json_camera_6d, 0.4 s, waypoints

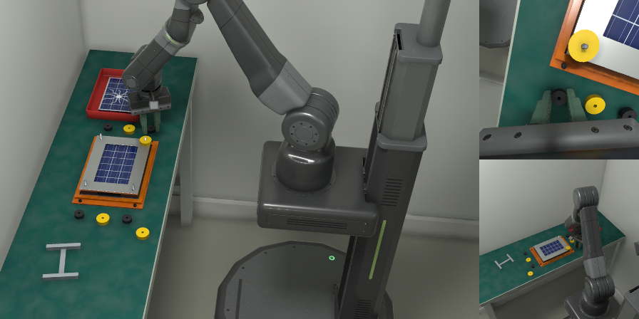R -250 -89 2094, -4 74 68, -94 19 -27, 24. Base. Camera 1376, 4 -74 -68
{"arm": {"position": [-0.250, -0.089, 2.094], "rotation": [0.331, 0.648, -0.686, -0.943, 0.195, -0.270], "gripper": 0.024}, "base": [0.000, 0.000, 0.000]}

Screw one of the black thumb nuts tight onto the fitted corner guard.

{"arm": {"position": [-0.250, -0.103, 2.028], "rotation": [0.621, 0.548, -0.560, -0.782, 0.396, -0.480], "gripper": 0.018}, "base": [0.000, 0.000, 0.000]}
